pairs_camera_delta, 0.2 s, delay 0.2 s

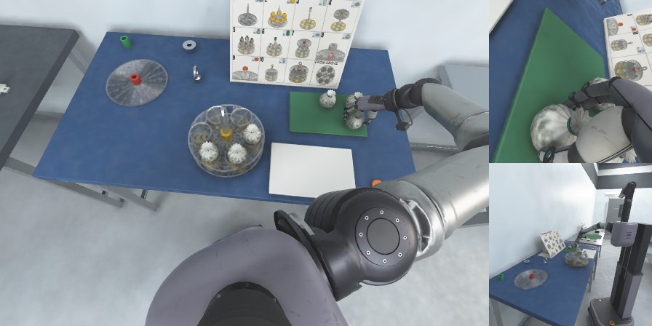R 381 -149 722, 1 39 92, -87 -46 20, 46, tips 13 9 105, 20 68 105, 6 67 105, -8 34 53. Base. Head -24 67. Camera 645, 0 -39 -92

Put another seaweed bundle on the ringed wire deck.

position x=-1 y=-1 z=-1 grip=-17 thumb thumb_x=+1 thumb_y=+11 thumb_z=-1 index index_x=+0 index_y=-7 index_z=+0 middle middle_x=+0 middle_y=-6 middle_z=-1 ring ring_x=+0 ring_y=+0 ring_z=-3 | base forward=+0 left=+0 turn_left=+0.0
